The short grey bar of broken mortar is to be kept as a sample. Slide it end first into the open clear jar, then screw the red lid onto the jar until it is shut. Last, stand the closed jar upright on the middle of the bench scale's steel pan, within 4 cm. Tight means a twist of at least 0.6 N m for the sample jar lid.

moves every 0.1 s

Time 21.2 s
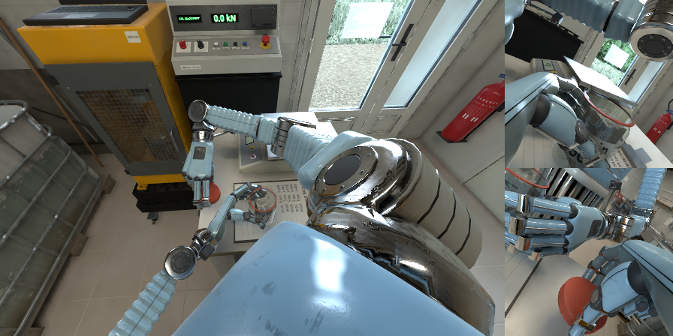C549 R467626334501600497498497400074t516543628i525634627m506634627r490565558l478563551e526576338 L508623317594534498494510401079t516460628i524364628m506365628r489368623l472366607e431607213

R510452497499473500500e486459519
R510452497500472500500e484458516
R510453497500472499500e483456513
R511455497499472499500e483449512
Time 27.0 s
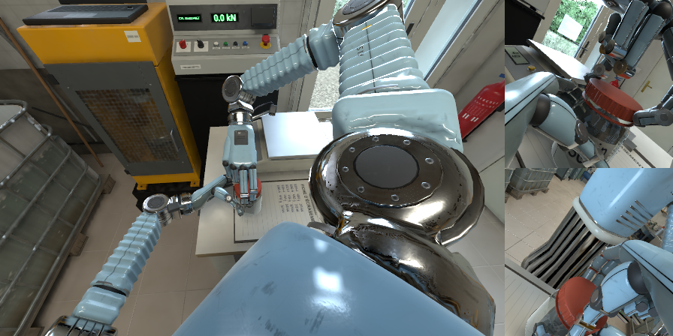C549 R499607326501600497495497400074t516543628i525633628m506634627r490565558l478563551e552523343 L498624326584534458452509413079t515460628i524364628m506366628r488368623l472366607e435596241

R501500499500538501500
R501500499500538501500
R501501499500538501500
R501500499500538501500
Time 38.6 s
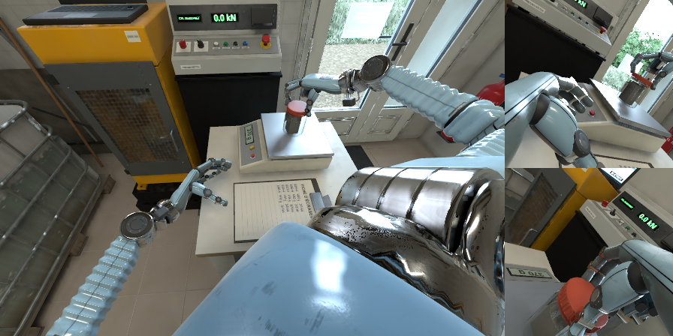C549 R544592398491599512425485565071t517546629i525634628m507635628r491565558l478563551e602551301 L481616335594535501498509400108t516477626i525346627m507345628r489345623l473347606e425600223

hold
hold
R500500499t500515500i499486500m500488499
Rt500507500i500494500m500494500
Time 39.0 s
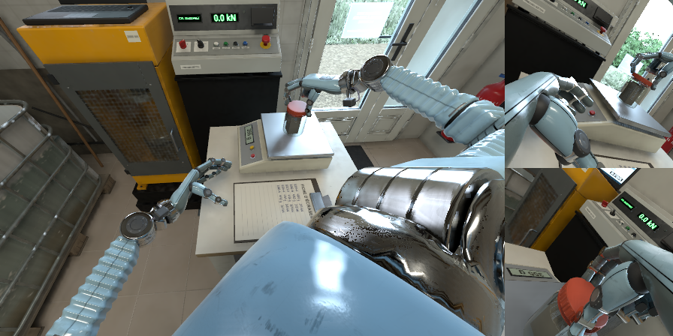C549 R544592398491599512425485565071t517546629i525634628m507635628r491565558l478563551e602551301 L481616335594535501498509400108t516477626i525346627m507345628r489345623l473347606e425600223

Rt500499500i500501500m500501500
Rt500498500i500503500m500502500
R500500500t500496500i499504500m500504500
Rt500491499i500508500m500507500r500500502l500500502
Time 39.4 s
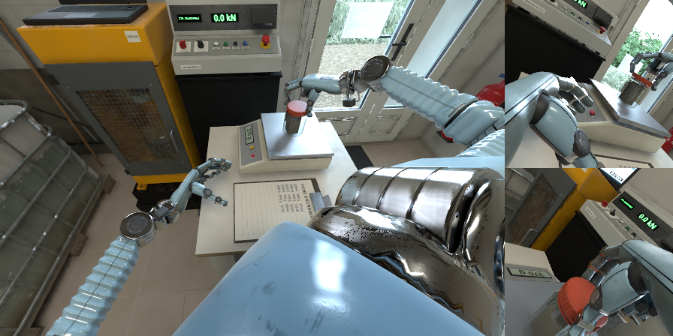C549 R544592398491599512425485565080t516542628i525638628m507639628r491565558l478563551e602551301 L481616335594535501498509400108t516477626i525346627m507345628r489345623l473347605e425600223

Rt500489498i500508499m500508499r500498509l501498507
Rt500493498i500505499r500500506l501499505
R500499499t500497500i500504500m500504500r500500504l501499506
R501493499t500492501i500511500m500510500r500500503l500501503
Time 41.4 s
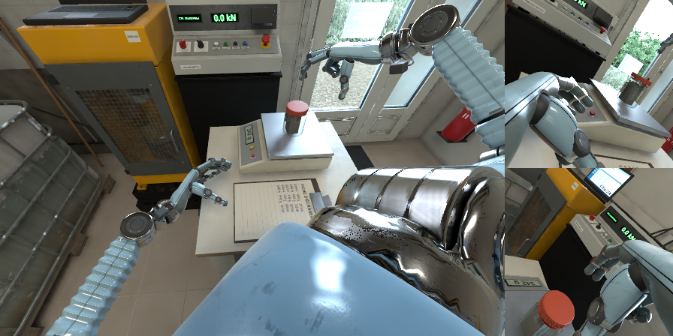C549 R555568388491599512425485565108t516524626i525655628m507655627r490563572l479561563e606552293 L481616335594535501498509400108t516477626i525346627m507345628r489345623l473347605e425600223

hold
hold
hold
hold
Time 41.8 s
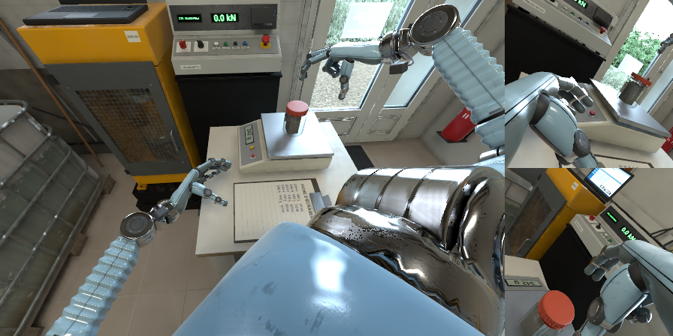C549 R555568388491599512425485565108t516524626i525655628m507655627r490563572l479561563e606552293 L481616335594535501498509400108t516477626i525346627m507345628r489345623l473347605e425600223

done
